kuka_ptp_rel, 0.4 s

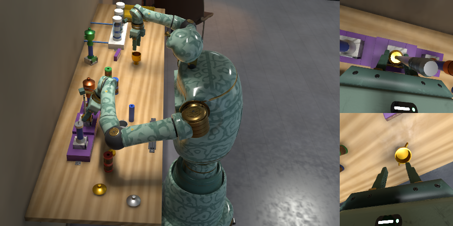R joints 118 96 -95 93 -134 123 -28, 380 -600 136, 0 0 -100, -31 -95 -1, 50. L joints 88 12 -77 97 85 -117 -64, 577 5 94, 50 0 -87, 0 -100 0, 39. Torso joints 225. Base. Camera 289 1364 1259, -6 -77 -63, -100 0 9

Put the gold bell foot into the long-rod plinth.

L: PTP_REL {A1 0.22, A2 -0.05, A3 0.03, A4 0.05, A5 0.09, A6 -0.16, A7 0.12}
L: GRIP(53.5)
